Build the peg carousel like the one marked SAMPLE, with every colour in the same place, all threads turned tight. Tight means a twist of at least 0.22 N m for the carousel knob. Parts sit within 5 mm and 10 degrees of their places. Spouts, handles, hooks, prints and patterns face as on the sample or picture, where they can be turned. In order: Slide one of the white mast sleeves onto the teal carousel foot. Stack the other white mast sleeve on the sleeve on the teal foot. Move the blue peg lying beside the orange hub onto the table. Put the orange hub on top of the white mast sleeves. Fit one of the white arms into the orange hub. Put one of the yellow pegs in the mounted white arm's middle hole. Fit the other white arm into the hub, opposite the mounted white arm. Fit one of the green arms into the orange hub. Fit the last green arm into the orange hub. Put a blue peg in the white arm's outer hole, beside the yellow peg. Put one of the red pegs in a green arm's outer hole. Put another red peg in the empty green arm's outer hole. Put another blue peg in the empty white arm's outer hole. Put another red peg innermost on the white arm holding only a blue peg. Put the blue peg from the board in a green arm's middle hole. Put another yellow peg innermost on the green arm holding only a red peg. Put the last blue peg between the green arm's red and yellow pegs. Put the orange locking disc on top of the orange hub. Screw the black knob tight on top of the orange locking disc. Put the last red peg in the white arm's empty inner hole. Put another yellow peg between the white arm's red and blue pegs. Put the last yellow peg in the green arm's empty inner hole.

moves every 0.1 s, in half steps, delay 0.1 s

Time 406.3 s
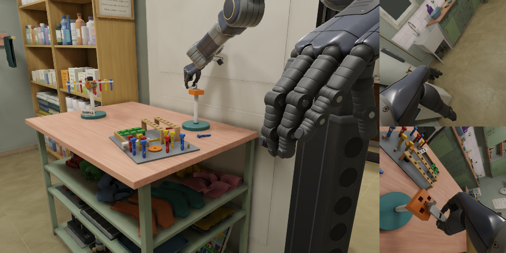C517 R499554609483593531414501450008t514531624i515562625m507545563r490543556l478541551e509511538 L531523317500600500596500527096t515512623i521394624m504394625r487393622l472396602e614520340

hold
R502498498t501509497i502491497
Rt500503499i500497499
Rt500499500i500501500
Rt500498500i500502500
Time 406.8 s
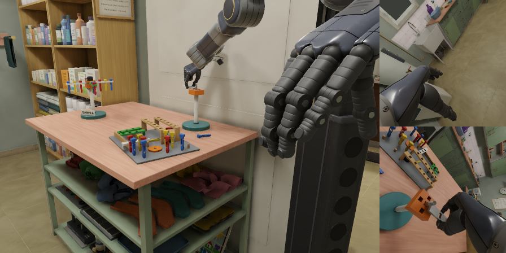C517 R499554609483593531414501450009t514530624i515563625m507545563r490543556l478541551e509511538 L531523317500600500596500527096t515512623i521394624m504394625r487393622l472396602e614520340

Rt500497500i500503500
Rt500497500i500503500
Rm500499502r500499502l500500502
Rt501498500m500499505r500498504
R502498498i500501500m500500506r500499503l501498505
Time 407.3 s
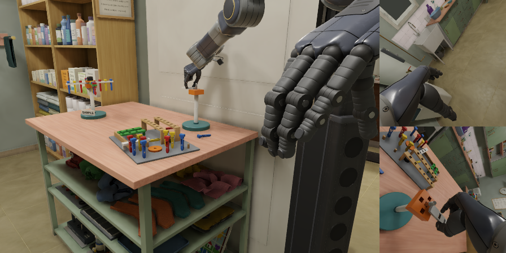C517 R499554609483593531414501450014t514527624i515567625m507545563r490542556l478541552e509511538 L531523317500600500596500527096t515512623i521394624m504394625r487393622l472396602e614520340

R502490496m499500506r500499506l500499503
R504478492m499501504l501498504
R506464490m500500502r500499505
R504456488500502500500m500500502r500500502l501499503
R502460490r500500502
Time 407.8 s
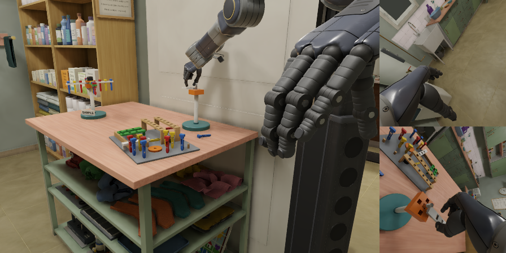C517 R499550608483593531414501450016t515525624i515568625m506545571r490540564l479539558e508511538 L531523317500600500596500527096t515512623i521394624m504394625r487393622l472396602e614520340

R500472494m500500502
R502486498
R502494498
Rm500499501
hold
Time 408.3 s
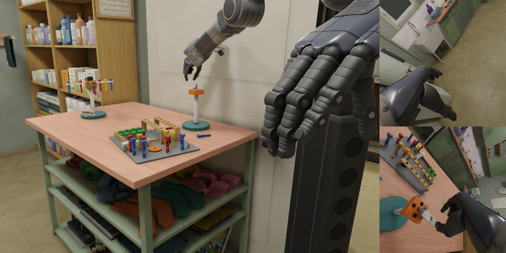C517 R499543606483593531413501451016t515525624i515568625m506544573r490540566l479539559e506509538 L531523317500600500596500527096t515512623i521394624m504394625r487393622l472396602e614520340

R500500498t500503500i500497500m500500501
R496502488498504500500m499500500
R487504474494510500500t500502500e473508479
R476506453490516498500t500503499i500496499r500500499
R466508433486522496500t500499500i499500500r501500500
R459512421484528497500t500504499i500496499m501500499r500500499
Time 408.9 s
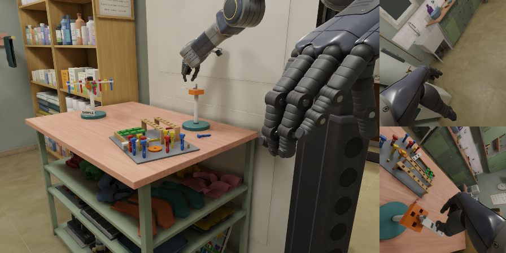C517 R495545599486595527409499459010t515529624i516564625m506543574r490540566l479539559e498513530 L531523318500600500596500527096t515512623i521394624m504394625r487393622l472396602e614520339

R457512417482530497500t501509498i501491498m501500497r500500497l500501498
R457514415480530497500t501512497i502488496m500500497l501500497
R457516415480530497500t499496501i499505501m500500502r500500501l500500501e457522417
R459518415482530497500m500500502l500500502e461518413
R457520415482530497500m500500502e469518409
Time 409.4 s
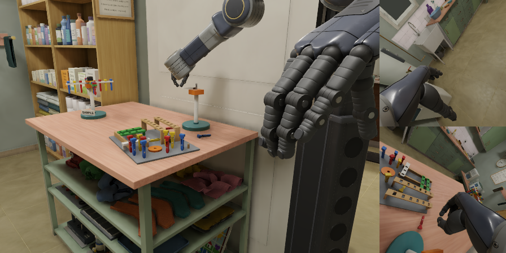C517 R483549575495599513401497487003t515534623i516560624m506543573r490540565l479539558e486521507 L531523317500600500596500527096t515512623i521394624m504394625r487393622l472396602e614521339

R457524415480530499500r500500501e477516407
R459528415480530501500e485514402
R459532415482530503500e493512400
R459534417482528503500e499508398
R459538417482528503500e505502398
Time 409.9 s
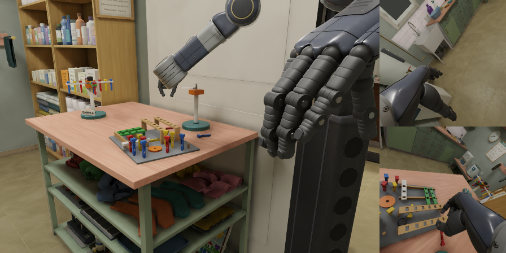C517 R471557551497600497401497516011t514529624i515565625m506543574r490540566l479539559e482525479 L531524317500600500596500527096t515512623i521394624m504394625r487393622l472396602e614521339

R459540417482528505500e509494396
R461544419482528507500e511488398
R461544421482530507500e513478402
R461546421482528507500e515470405
R461546421484528507500e517462411
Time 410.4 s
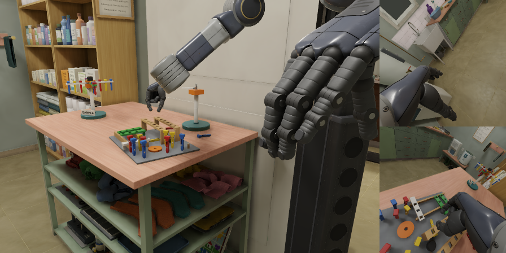C517 R459569528489598482410498544011t514528624i515565625m506543574r490540566l479539559e485520452 L531524317500600500596500527096t515512623i521394624m504394625r487393622l472396602e614520339

R466544425484526507500e516460423
R470540433486522504500
R478530453490516502500
R485518472494510502500
R494508488498506502500
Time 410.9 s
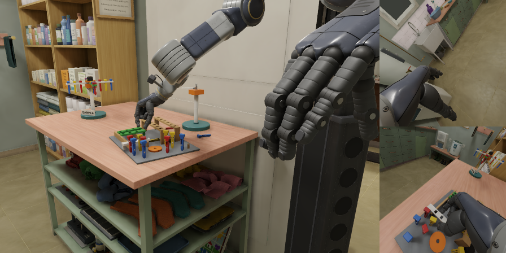C517 R450579511479594473421500561011t514528624i515565625m506543574r490540566l479539559e488512437 L531524317500600500596500527096t515512623i521394624m504394625r487393622l472396602e614521339

hold
hold
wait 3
R500500504
hold
hold
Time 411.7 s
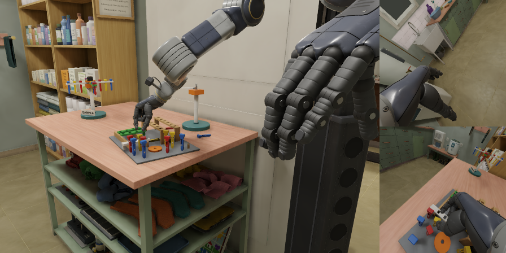C517 R450580510478594473422500562011t514528624i515565625m506543574r490540566l479539559e488512437 L531524317500600500596500527096t515512623i521394624m504394625r487393622l472396602e614521339

hold
R504514502498498500500
R506526502498496500500
R504530502
R502528502
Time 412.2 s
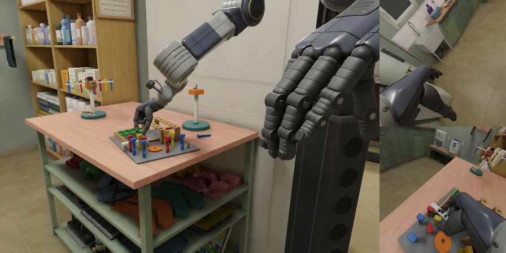C517 R450584510479594472421500561011t514528624i515565625m506543574r490540566l479539559e489515438 L531524317500600500596500527096t515512623i521394624m504394625r487393622l472396602e614521339

R502518502
hold
hold
hold
Rt500504500i500496500
hold
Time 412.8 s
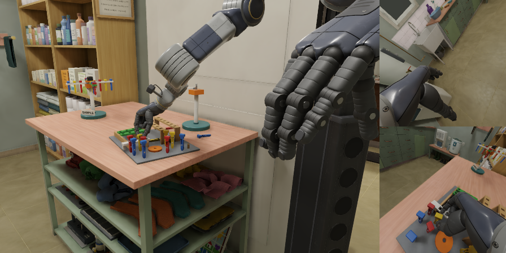C517 R450586510479594472421500561011t514529624i515565625m506543574r490540566l479539559e490516439 L531524317500600500596500527096t515512623i521394624m504394625r487393622l472396602e614521339

Ri500496500
Rt500503500i500496500
Ri500496500
Rt500503500i500496500
Rt500501500i500498500
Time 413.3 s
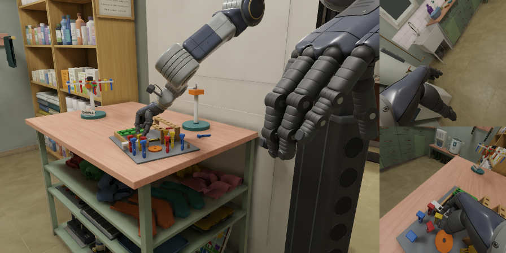C517 R450586510479594472421500561004t515533624i516559626m506543574r490540566l479539559e490516439 L531524317500600500596500527096t515512623i521394624m504394625r487393622l472396602e614521339

Rt501505498i501494498m500500498r500500498l500500498
R500492502m500500497r500500497l501500497
R500478502t501507498i501493498m500500497r500500497e490484496
R507460516500502498500m500500497r500500497l501501497
R517444539500504498500m500500497r500500497
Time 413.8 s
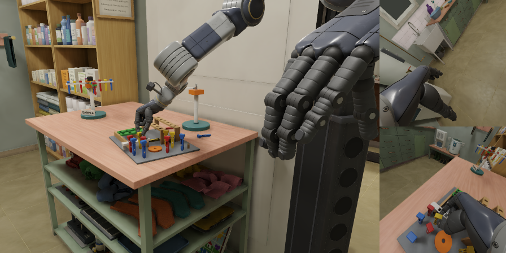C517 R450582511479594473421500562002t515533624i516558625m506543570r490540562l479539556e488513439 L531524317500600500596500527096t515512623i521394624m504394625r487393622l472396602e614521339

R526440563498506498500i501494498m500500497r500500497l500500498
R533442581498506498500m500500497r500501498l500501498e462506563
R537444589498508498500e458504577
R537446589498508498500e463504583
R537446589498508498500m500501498r499501499e467500589
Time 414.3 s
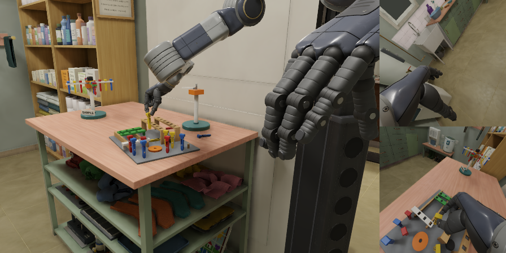C517 R459566532479594473425503567002t515534624i516558625m507544567r490541559l479541553e479514456 L531524317500600500596500527096t515512623i521394624m504394625r487393622l472396602e614521340

R537444589498508498500e471496595
R537446589498510500500e475490597
R537448591500510500500e481486599
R537450591500508498500e487482600
R537454591498508498500e493476602
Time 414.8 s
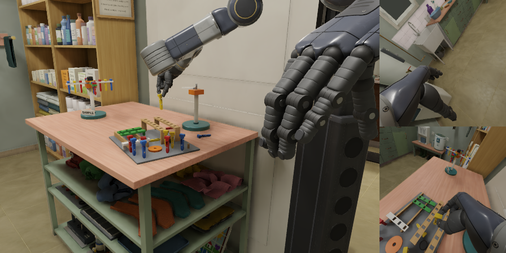C517 R468552554479594473431505572003t515534624i516558625m507545565r490541559l479541553e473512478 L531524317500600500596500527096t515512623i521394624m504394625r487393622l472396602e614521340

R539458593498510498500e501474600
R541460595500510498500e509472598
R541462597500510498500e517470595
R539464597498510498500e525468593
R541468597498510498500e531466589
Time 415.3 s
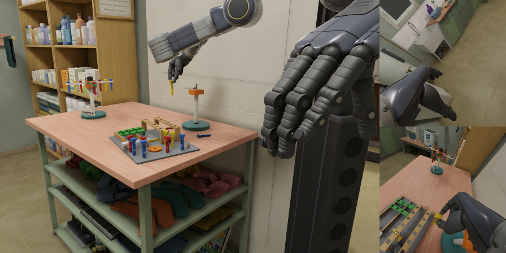C517 R480540583479594473438508578003t515534624i516558625m507545565r490541559l479541553e477503511 L531523317500600500596500527096t515512623i521394624m504394625r487393622l472396602e614521339

R541470597500510500500
R541472597500510500500
R541472597500510498500
R541478595500510498500
R537488587500508498500
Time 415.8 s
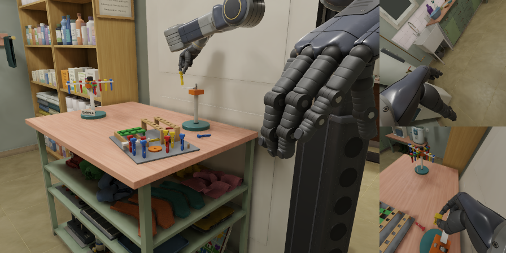C517 R491533609478594473446511583003t515534624i516558625m507545565r490541559l479541553e491494534 L531523317500600500596500527096t515512623i521394624m504394625r487393622l472396602e614521339

R528502563500506500500
R515520532
R502524510502502500500
hold
hold
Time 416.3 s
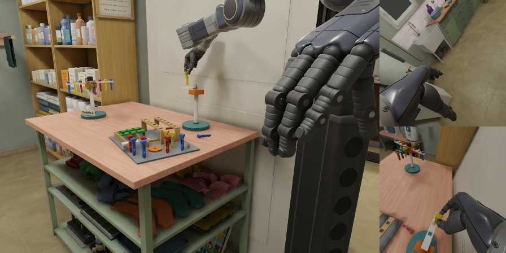C517 R495537619478594474448511585003t515534624i516558625m507545565r490541559l479541553e498494540 L531523318500600500596500527096t515512623i521394624m504394625r487393622l472396602e614521339

hold
hold
hold
hold
R502498496
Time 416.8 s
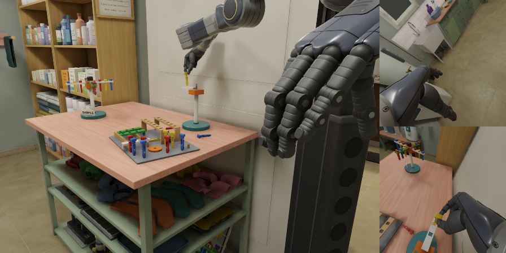C517 R495537619478594474448511585003t515534624i516558625m507545565r490541559l479541553e498494539 L531523317500600500596500527096t515512623i521394624m504394625r487393622l472396602e614521339

R504498494
Re496494498
hold
R500498500
hold
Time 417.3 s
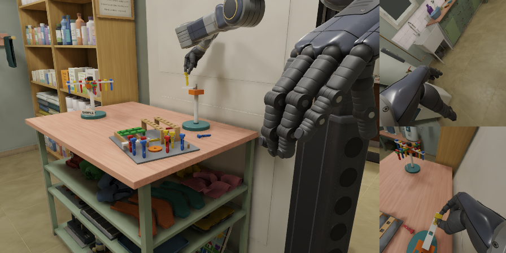C517 R495537618478594474448511585003t515534624i516558625m507545565r490541559l479541553e497493539 L531523317500600500596500527096t515512623i521394624m504394625r487393622l472396602e614520340

R502500500500502502500
R504502500500506504500
R506504500500506504500
R504506500502506504500
R504508498
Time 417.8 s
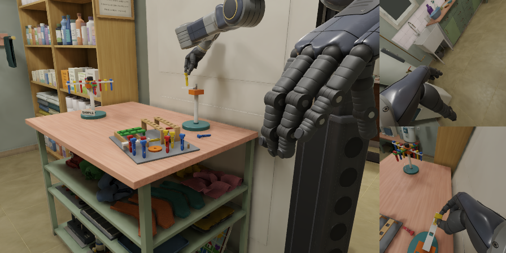C517 R495538618474593476452509587003t515534624i516558625m507545565r490541559l479541553e497494539 L531523317500600500596500527096t515512623i521394624m504394625r487393622l472396602e614520340

R502512496
R502520498
R504530498
R506544496
R504552494
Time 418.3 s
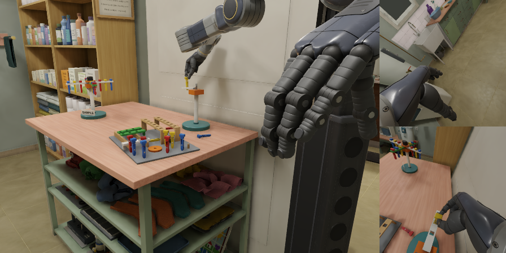C517 R496544618474593476452509587003t515534624i516558625m507545565r490541559l479541553e497497538 L531523317500600500596500527096t515512623i521394624m504394625r487393622l472396602e614520340

R504542494
R504526496
R502512498
R502502498
hold
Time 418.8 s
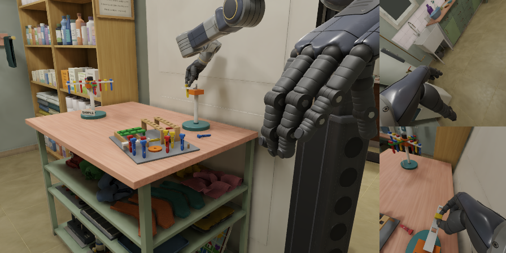C517 R496552617474593476452509587003t515534624i516558625m507545565r490541559l479541553e498502537 L531523317500600500596500527096t515512623i521394624m504394625r487393622l472396602e614520340

hold
Rt501505499i501495499
Rt500502500i500498500
Rt500499500i500501500
Rt500498500i500502500
Rt500497500i500503500
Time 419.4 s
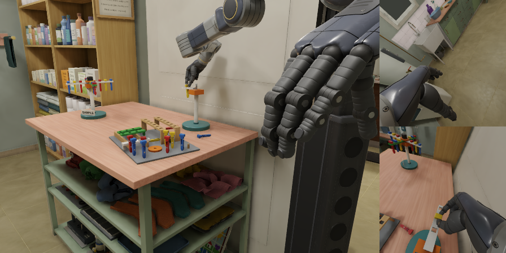C517 R496552617474593476452509587004t515533624i516559626m507545565r490541559l479541553e498502537 L531523317500600500596500527096t515512623i521394624m504394625r487393622l472396602e614520340

Rt500496500i499504500
Rt500493500i499509500m500499503r500500502l500499502
Rm500498504l500500503
Rm500500503l500500503
Rm500500502r500500502l500500502
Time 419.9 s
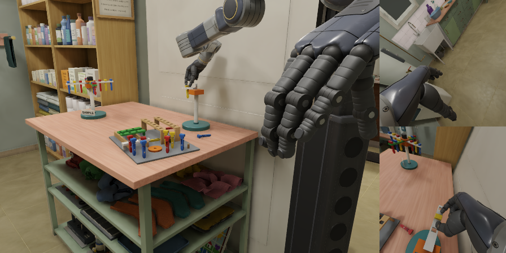C517 R496552617474593476452509587016t515525624i515568626m507543568r490541561l478541555e498502537 L531523317500600500596500527096t515512623i521394624m504394625r487393622l472396602e614520340

Rm500500502l500500502
Rr500500502
R502496500m500500502r500500502l500500501
R506486504m500500502r500500502
R508472504m500500502r500500502
R500466490m499500502l501499501e484482497
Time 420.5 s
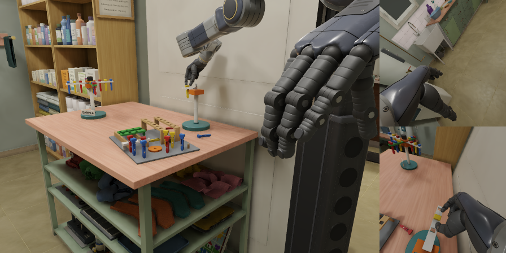C517 R497549618474593476452509587017t514524624i515570626m507543572r490541565l478541558e498500537 L531523317500600500596500527096t515512623i521394624m504394625r487393622l472396602e614520340

R489470468m499500502r500499501
R470490441502498500500m500501502r500499501
R457510415
R451520406502498500500l500499501
R451522406504498498500e445530406
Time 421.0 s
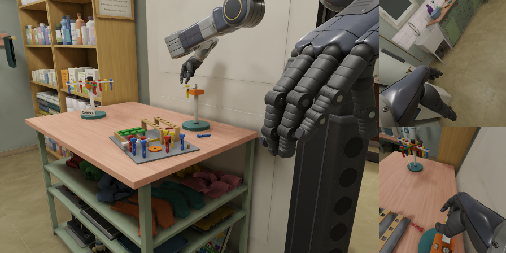C517 R488548601474594478451507587018t514524624i515570626m507544574r490540566l478539559e484504522 L531523317500600500596500527096t515512623i521394624m504394625r487393622l472396602e614521339

R453522405e453526401
R453524407502498500500e463526401
R453528409502498500500e473528397
R453530409502498500500e481526395
R455532409502498500500e490522392
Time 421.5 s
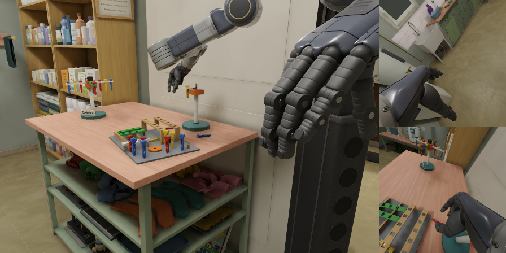C517 R474556576475595481450505587018t514524624i515570626m507544574r490540566l478539560e475512494 L531523317500600500596500527096t515512623i521394624m504394625r487393622l472396602e614521339

R455534409502498498500e500520392
R455538411502496498500e508516392
R455542413e515512393
R455544415502498500500e523508397
R455548415502498500500e529504401
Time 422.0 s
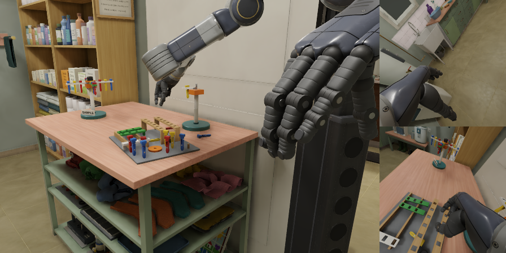C517 R461567551477596483448503586018t514524624i515570626m507544574r490540566l478539560e477516464 L531524317500600500596500527096t515512623i521394624m504394625r487393622l472396602e614521340

R455550415502498500500e531498407
R457550417502498500500e533494415
R457550417502498500500e536490423
R457552417502498498500e534486433
R459550423502498498500e530486443
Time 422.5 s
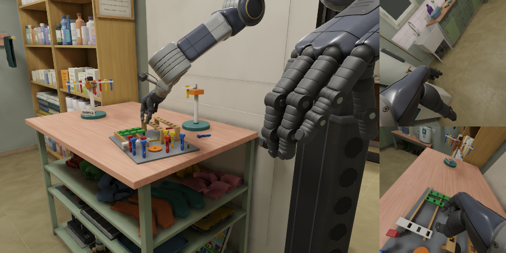C517 R449581528478596485447501585018t514524624i515570626m507544574r490540566l478539560e486514442 L531524317500600500596500527096t515512623i521394624m504394625r487393622l472396602e614521340

R462544431502498500500e525486455
R472532449502498500500
R483520469
R494510486
R500502498500500500500
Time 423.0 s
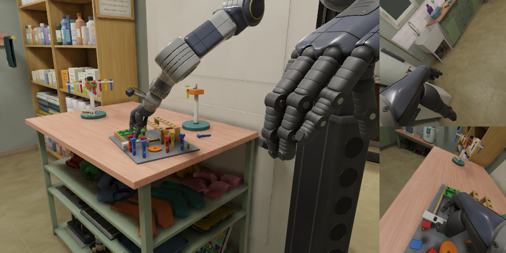C517 R442589516478597486446500584018t515524624i515570626m507544574r490540566l478539560e490512434 L531524317500600500596500527096t515512623i521394624m504394625r487393622l472396602e614521339

hold
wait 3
R500500504
R500500506
hold
hold
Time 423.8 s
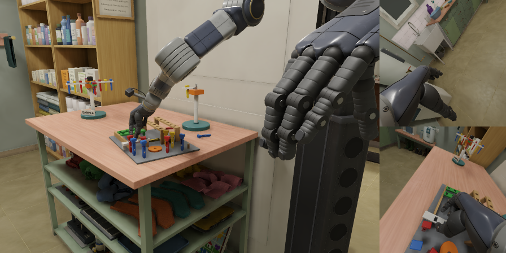C517 R442589516478597486446500584018t515524624i515570626m507544574r490540566l478539560e490512435 L531524317500600500596500527096t515512623i521394624m504394625r487393622l472396602e614521340

hold
R502512500
R504526498
R504532500
R502528502500500500500
R502518502
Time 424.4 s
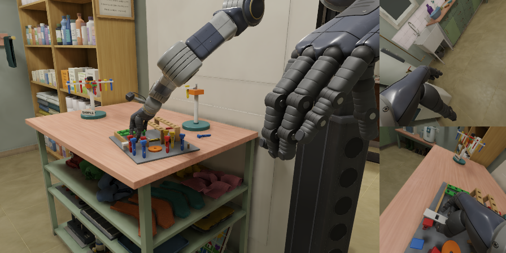C517 R442593516478597486446500584018t515524624i515570626m507544574r490540566l478539560e492515435 L531524317500600500596500527096t515512623i521394624m504394625r487393622l472396602e614521340

hold
hold
hold
Rt500508500i500493499
Rt500509500
Rt500504500i500494500
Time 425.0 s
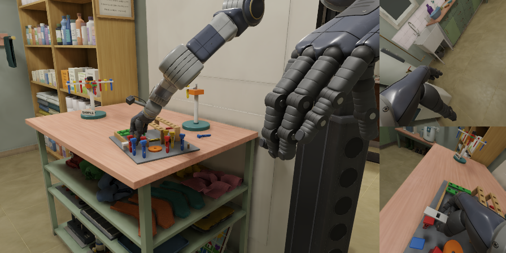C517 R442596516478597486446500584010t515530624i515565625m507544574r490540566l478539560e493516436 L531524317500600500596500527096t515512623i521394624m504394625r487393622l472396602e614521340

Rt500499500i500499500
Rt501504499i501495499m500500499r500500499l501500499
Rt502510497i502490497m500500497r500500497l501500497
Rt502514496i502487496
Rm500500497r500500497l501501497
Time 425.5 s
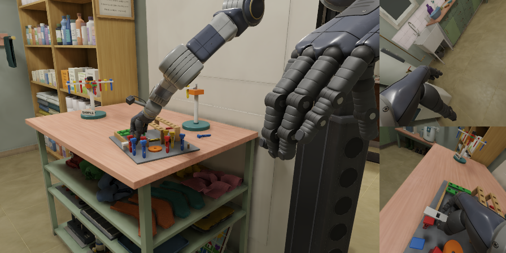C517 R442596516478597486446500584007t515531624i516563625m507544572r490540564l479539557e493516436 L531524317500600500596500527096t515512623i521394624m504394625r487393622l472396602e614521340

R502492502t501513496i502487496m500500497r500500497l501501497
R502478502m500500497
R508460508500504500500m500500497r500500497l500500498
R523442521500514500500m500500497l500500498
R539432535500522500500m500500497r500501497l500500498e470446493
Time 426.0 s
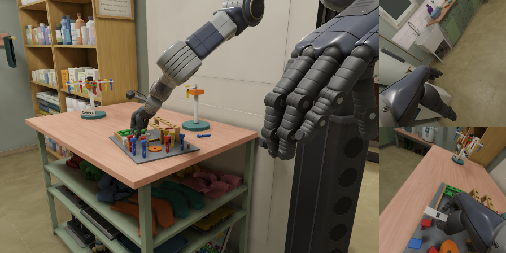C517 R444587518478597487450500587007t515532624i516563625m507544567r490540559l479540554e490511434 L531524317500600500596500527096t515512623i521394624m504394625r487393622l472396602e614521340

R552428546500530500500
R556430552500534500500m500500497r500501498l500501499
R558430554500536500500
R558430554500536500500
R558432554500536500500m500501499r500501499l500501499
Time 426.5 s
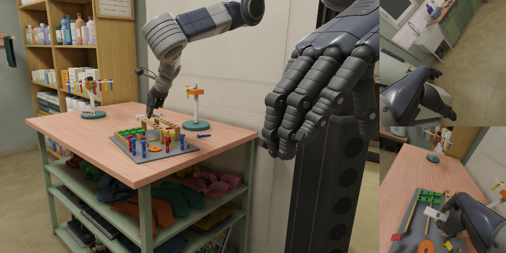C517 R457570530475597494477500597007t515532624i516563625m507544563r490541557l478541552e482498435 L531524317500600500596500527096t515512623i521394624m504394625r487393622l472396602e614521340

R558434552500536500500e459420535
R558438552500536500500
R558444554500536500500r499502499
R558450556500536500500
R558458554500536500500
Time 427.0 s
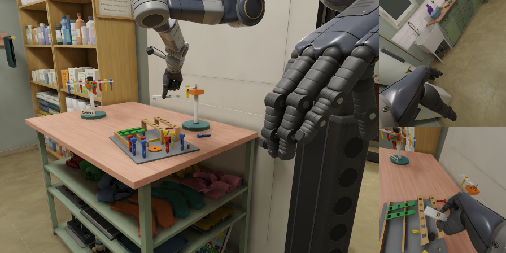C517 R475551546474596504514500599008t515532624i516563625m507545563r490543556l478542551e471474448 L531524317500600500596500527096t515512623i521394624m504394625r487393622l472396602e614521340

R556464554500534500500
R558470554500534500500
R558478552500536500500e490442574
R556484552500536500500e494446574
R556490552500536500500
